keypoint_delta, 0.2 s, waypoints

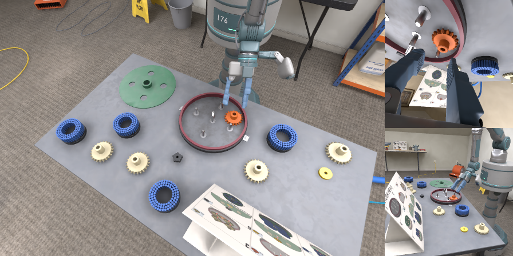R 153 601 453, -8 76 -64, 99 0 -12, 51. Base. Camera 694, -4 86 51, 100 5 0

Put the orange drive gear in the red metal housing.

R500500498
